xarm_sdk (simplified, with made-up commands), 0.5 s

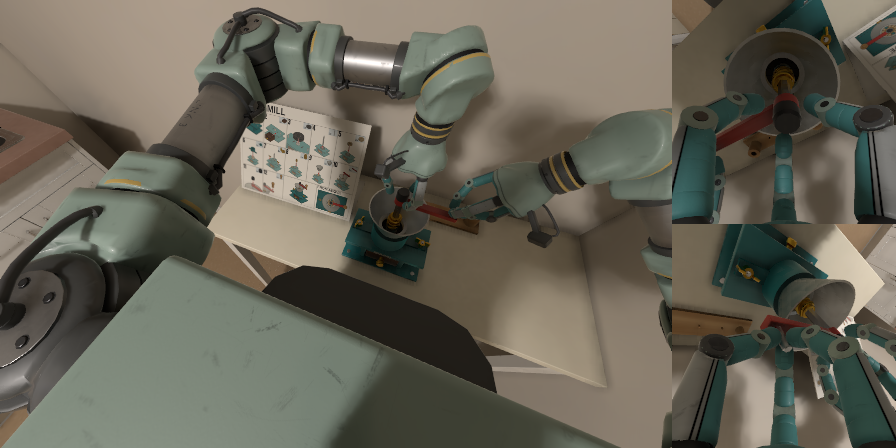R 438 -111 255, 0 53 -85, 0 85 53, 5, tips 0 -12 145, 9 6 146, -8 5 146. L 437 4 259, 0 0 -100, 7 100 0, 42, tips 0 29 147, 25 -14 147, -25 -15 146. Base. Camera 91 24 638, 49 20 -85, 37 -93 0
right.set_servo_cartesian([438.5, -110.9, 254.8, 148.0, -0.1, 179.8])
right.set_gripper_position(32)
right.move_thumb(0.0, -11.5, 144.6)
right.move_index(8.7, 5.8, 145.7)
right.move_middle(-8.5, 5.3, 146.0)
left.set_servo_cartesian([437.3, 3.8, 259.4, 179.8, -0.1, 176.2])
left.set_gripper_position(249)
left.move_thumb(0.0, 28.9, 146.7)
left.move_index(24.8, -14.3, 146.6)
left.move_middle(-25.0, -14.7, 146.3)
base.move(0.0, 0.0, 0.0)

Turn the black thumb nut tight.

right.set_servo_cartesian([438.3, -110.8, 255.2, 147.8, -0.1, 179.8])
right.set_gripper_position(24)
right.move_thumb(0.0, -3.0, 140.5)
right.move_index(-13.0, -1.7, 131.7)
right.move_middle(12.1, -4.8, 131.4)
left.set_servo_cartesian([437.7, 3.5, 259.1, 180.0, 0.5, 203.4])
left.set_gripper_position(251)
left.move_thumb(0.0, 28.9, 146.8)
left.move_index(24.8, -14.4, 146.5)
left.move_middle(-25.3, -14.2, 146.4)
base.move(-0.1, -0.1, 0.0)
